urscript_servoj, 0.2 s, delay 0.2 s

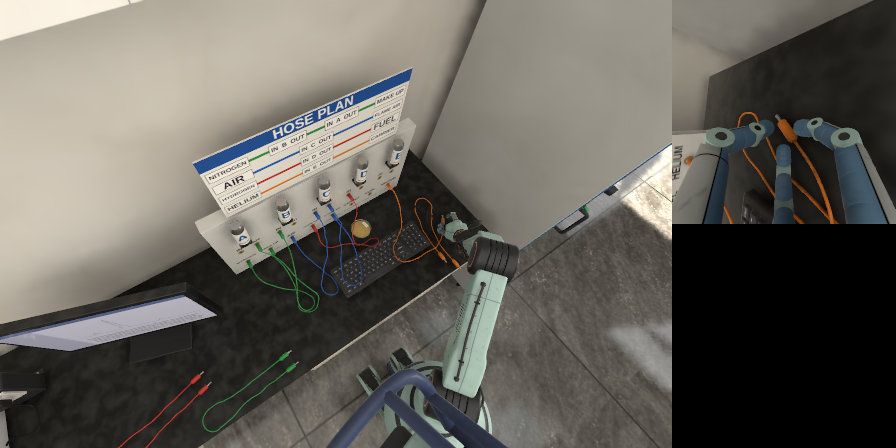R joints 53 50 99 137 29 31, 432 -520 38, 63 -41 -66, -55 36 -75, 27, tips 0 -22 146, 19 10 146, -19 10 146. Torso joints 268. Base. Camera 168 242 1216, 39 -26 -89, -53 -85 1
servoj([0.9287, 0.8751, 1.7235, 2.3919, 0.5137, 0.5403])
rq_move(206)
set_thumb([0.000, -0.022, 0.146])
set_index([0.019, 0.010, 0.146])
set_middle([-0.019, 0.010, 0.146])
set_torso([0.268])
set_base([0.000, 0.000, 0.0000])

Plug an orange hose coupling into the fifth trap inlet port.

servoj([0.9238, 0.8777, 1.7197, 2.4103, 0.5077, 0.5333])
rq_move(205)
set_index([0.019, 0.011, 0.146])
